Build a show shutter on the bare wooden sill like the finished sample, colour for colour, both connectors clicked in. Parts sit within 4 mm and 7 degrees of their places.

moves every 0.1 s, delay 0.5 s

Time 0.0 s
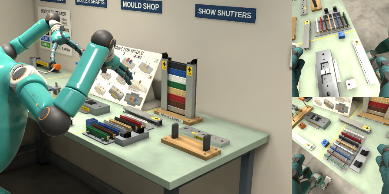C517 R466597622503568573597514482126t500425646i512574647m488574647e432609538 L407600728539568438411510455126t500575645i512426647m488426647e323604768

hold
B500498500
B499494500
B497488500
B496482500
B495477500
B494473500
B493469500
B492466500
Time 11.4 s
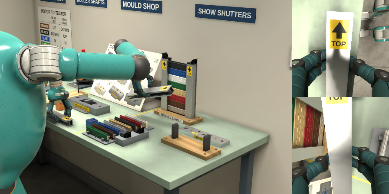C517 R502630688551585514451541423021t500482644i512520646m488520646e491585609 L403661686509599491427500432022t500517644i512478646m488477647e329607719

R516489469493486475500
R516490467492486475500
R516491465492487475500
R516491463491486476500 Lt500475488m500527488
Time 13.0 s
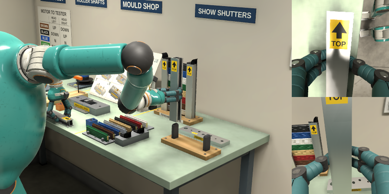C517 R527614629574501567567499426021t500482644i512520646m488520646e493562538 L403661686508599491427500432022t500517644i512478646m488477647e329607719

R499499501
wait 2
Lt500476489i500525490
hold
R500500500501500500500t500526487i500477490m500478491
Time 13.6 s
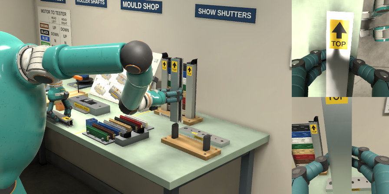C517 R527614629574501568568499426021t500481644i512520646m488520646e492561537 L403661686508599491427500432022t500517644i512478646m488477647e329607719

R501502500502503500500t500524489i500479492m500480492
R501506501502506500500t500522491i500481493m500481493
R500509501t500520492i500482494m500482494
R500511500501502500500m500483494
R500513499t500519492i500483494m500484494
R500515500500500500500i500484494
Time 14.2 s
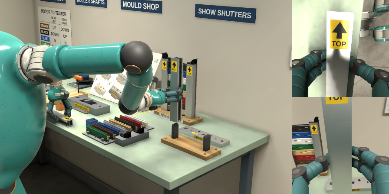C517 R527614630574500567567499426021t500481644i512520646m488520646e492561537 L403661686508599491426500432022t500517644i512479646m488477647e329607719

R500524500t500518493
R500532501e507520516
R500528500m500485495 Lm500528487
R500518500
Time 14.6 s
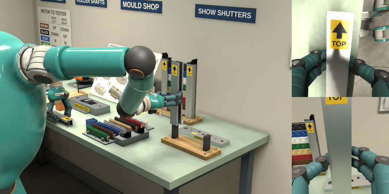C517 R527618630577499563563501423022t500481645i512520646m488520646e495565541 L403661686508599491426500432022t500517644i512479646m488477647e329607719

R500509500
Ri500485494
R500501500
hold
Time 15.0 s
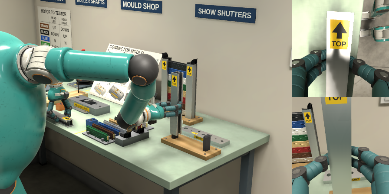C517 R527630630577499563563501423022t500481645i512520646m488520646e497573547 L403661686508599491426500432022t500517644i512479646m488477647e329607719

Rt500513495i500488496m500489496 L500499500
Rt500505499i500496499m500496499 L500488500
Rt500499500i500501500m500501500 L503476499
Rt500498500i500502500m500502500 L513468496498500497500
Rt500497500i500503500m500503500 L523465491495501495500
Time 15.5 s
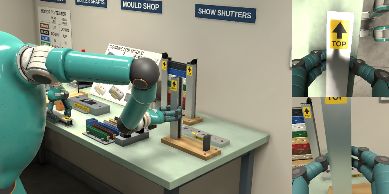C517 R527632630577499563563501423022t500481645i512520646m488520646e498575548 L403661686508599491426500432022t500517644i512479646m488477647e329607719

Rt500496500i500504500m500504500 L532464488493501494500
R499500499t500488500i500512500m500512500 L537465486492501493500
R498500498t500481500i500519500m500519500 L539466484491502492500
R496500497t500481500i500519500m500519500 L539466484489502491500
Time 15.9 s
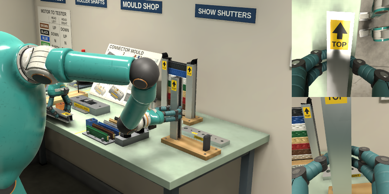C517 R527632630577499563563501423026t500479645i512522646m488521646e498575548 L405653685510599490426501432022t500518644i512479646m488479646e331604720

R490500492t500487500 L539467485488503490500
R483499487500499500500i500506500m500506500 L538468485487504489500
R476497486502492500500 L536469486486505489500e520506491
R472494489504485500500 L533471487485505489500
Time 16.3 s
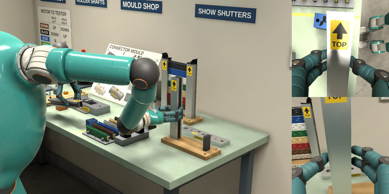C517 R527633629577499563563501423048t500467646i512533647m488533647e498575547 L420637679520596478425500434022t500518644i512479646m488479646e342600720

R470490496505479501500 L531474487485505490500
R468486503505474501500 L529476488485505491500
R468483507505472500500 L527478489485505491500
R468483509505472500500 L525479490484506491500
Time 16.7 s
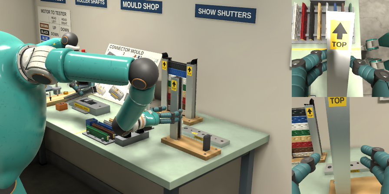C517 R520632625574498567567502426073t500454646i512545647m488545647e496574544 L437623672532585459421500438022t500518644i512479646m488479646e352600717

R469482512504472500500 L524480490484506492500
R470481514504472500500 L524480490484505492500
R471481516504472500500 L525480490484505493500
R472481517503473500500 L525480490484505493500
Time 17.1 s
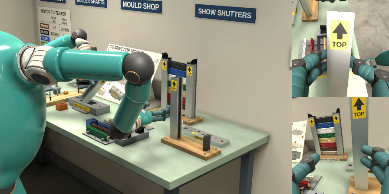C517 R505626626546493588589507454073t500454645i512545647m488545647e493567536 L450612666539568438416498445022t500518644i512479646m488479646e360603713

R474481520502473499500 L526479488484505494500t500476489i500524489m500525488
R477482520502474499500 L526479488484505495500
R483487517501479499500 L523481490487504496500
R489492512500486499500 L518485492492502497500
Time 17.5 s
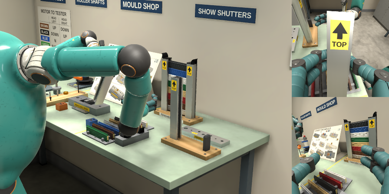C517 R491618632507487599599509495073t500454645i512545647m488545647e491562533 L461602662539546420411495454022t500518644i512479646m488479646e369605706

R494496506500493500500 L510490495496501499500
R498498502
R500500500500499500500
L500500500500499500500
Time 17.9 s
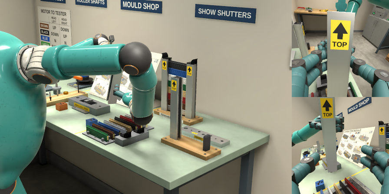C517 R480610640470485594595508531073t500454645i512545647m488545647e492562537 L472593657535523409408493462022t500518644i512480646m488480645e381603697

hold
hold
R497497512499499500500t500504500i500496500m500496500e504498509
R493496523499498500500t500505500i500495500m500495500e507501515
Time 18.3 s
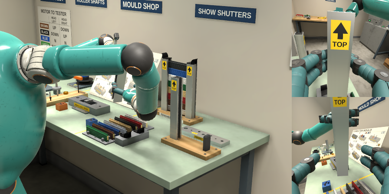C517 R479609641464485592592508537073t500454645i512545647m488545647e493562538 L474590655535519408407492463022t500518644i512480646m488480645e384600695

R491495527t500505500m500495500e507504515 L500500501
R491497525499499500500t500505500i500495500m500495500e506506513
R491495523t500505500i500495500m500495500
R492499519t500505500i500495500m500495500
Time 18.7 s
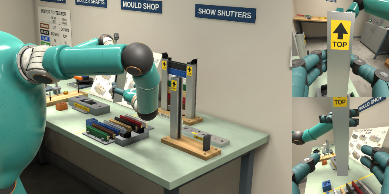C517 R478609643463485592592508538072t500455646i512544647m488544647e493562539 L474590655535519408408492463022t500518644i512480646m488480645e384601696

R495498511t500505500i500495500m500495500
Rt500505500i500495500m500495500
Rt500505500i500495500m500495500
Rt500505500i500495500m500495500
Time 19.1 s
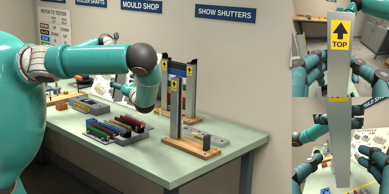C517 R475607653461486591591508540061t500461646i512539647m488539647e496563544 L474590656535519408408493463022t500518644i512480646m488480645e384601696

R500500500t500505500i500495500m500495500
Rt500505500i500494500m500495500
Rt500505500i500494500m500495500
Rt500505500i500494500m500495500
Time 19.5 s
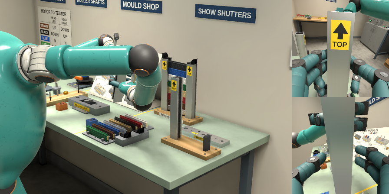C517 R473607657461487591591508540050t500467646i512533647m488533647e497565547 L474590656535519408408492463022t500518644i512480646m488480645e384601695

Rt500505500i500494500m500495500
Rt500505500i500494500m500495500
Rt500505500i500494500m500495500
Rt500500499i500499500m500495500
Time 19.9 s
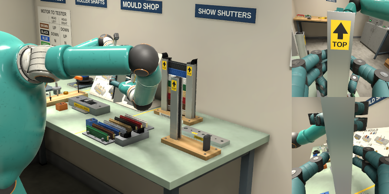C517 R473607657461487591591508540036t500473646i512526647m488527647e497565547 L474590656535519408408492463022t500518644i512480646m488480645e384601696

Rt500507498i500494498m500495499 Lt500481493i500518493m500519493
Rt500520492i500485494m500487495 Lt500493498i500506498m500507498
Rt500530486i500477490m500479491 L499500501t500501500i500499500m500499500
Rt500531484i500475490m500477490 L499500502t500501499i500498500m500498500
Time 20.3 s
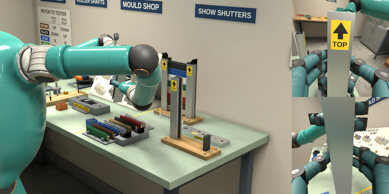C517 R473607657461487591591508540027t500478646i512521647m488521647e497565547 L474590656535519408408492463022t500519645i512480646m488480645e384601696

Rm500477490 Lt500502499i500497500m500497500
R500500500i500475489 L499499502t500503499i500496500m500496500
Rm500476490 L498499504t500514500i500487500m500486500
Rt500528486 L496497512t500522501i500480501m500480501
L493494519t500518501i500484501m500485501
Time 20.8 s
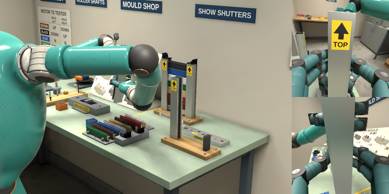C517 R473607657462487591591508540022t500480645i512519646m488519646e497565547 L474590656535519408408492463026t500521645i512478646m488478646e383601696

L490486524500500498500i500491500
L489478525500500497500
L489468522502500495500
R501500499 L490464518504500492500m500499500
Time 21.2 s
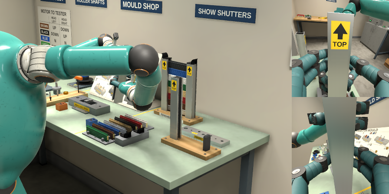C517 R473607657462487591591508540021t500481644i512519647m488520646e497565547 L474590657535519408408492463044t500530645i512470646m488469646e383600697

R509500492499502500500 L491469514504500493500
R518502484498505500500 L494479510503499495500
R526503474496510500500 L497489505
R530503467495514500500
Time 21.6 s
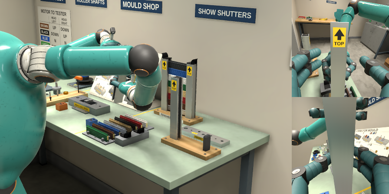C517 R473607657461487591591508540021t500481644i512519647m488520646e497565547 L470584666536518409407494463069t500544646i512457647m488458647e381597700

R529502465494515500500
R528502467494516500500
R526502470494517500500 L500500500
R526502471494517500500
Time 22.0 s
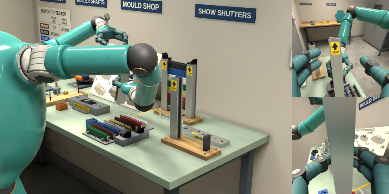C517 R479608652466489593593509535021t500481644i512519647m488520646e494562541 L466571673539520410408506462070t500544646i512457647m488457647e379590705

R526502472495517500500
R527502474495517500500
R528502475494516500500
R531502475494517499500
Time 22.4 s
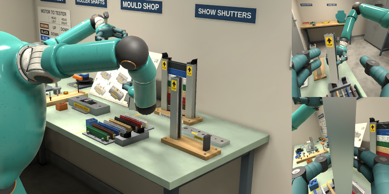C517 R490609639486496599598511514021t500481644i512519647m488520646e488556532 L466571673539520410408506462070t500544646i512457647m488457647e379590705

R533502476495517499500e488494490
R535503477496517499500e491497492
R538503477496517499500e494498495
R541503478496517499500
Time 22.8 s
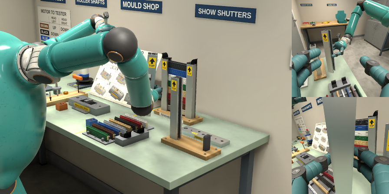C517 R504610626515506599598511484021t500481644i512519647m488520646e479548523 L466571673539520410408506462070t500544646i512457647m488457647e379590705

R543503479496517499500
R544505481497516498500
R545505483498515498500
R544505485499515499500
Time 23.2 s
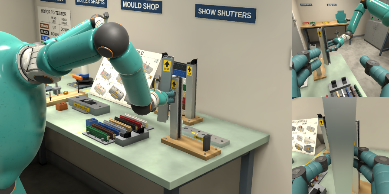C517 R518612617536512592592508462021t500481644i512519647m488520646e476546520 L466571673539520410408506462070t500544646i512457647m488457647e379590705

R534505489500512499500t500527487i500474488m500475489
R522505494500508499500
R511503497500505500500
hold
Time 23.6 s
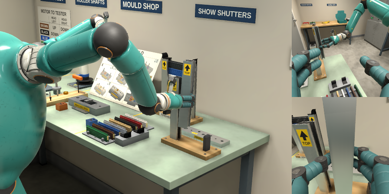C517 R539614606560516578579503438021t500481644i512519647m488520646e478547522 L466570673539520410408506462070t500544646i512457647m488457647e379590705

hold
hold
R499500502500505497500t500526488i500475489m500477489
R498502503501509495500t500523491i500477491m500479491
